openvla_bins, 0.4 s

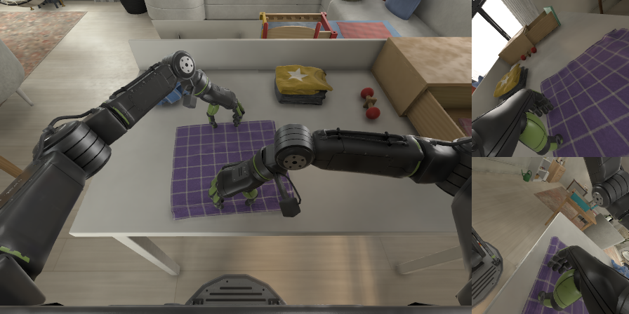R -3 111 537, 0 58 82, -100 3 -2, 50, tips 15 14 124, 21 80 125, 4 79 126, -13 80 122, -27 82 109. L -32 -106 695, 1 59 81, -99 14 -9, 50, tips 15 -14 124, 21 -79 125, 4 -79 125, -12 -80 121, -27 -82 109. Base. Head 0 54. Camera 1377, 0 -59 -81

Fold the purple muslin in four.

129 135 136 128 128 128 135 128 128 128 128 128 128 128 128 128 128 128 128 128 128 128 128 133 138 128 128 128 134 128 128 128 128 128 128 128 128 128 128 128 128 128 128 128 128 128 128 128 128
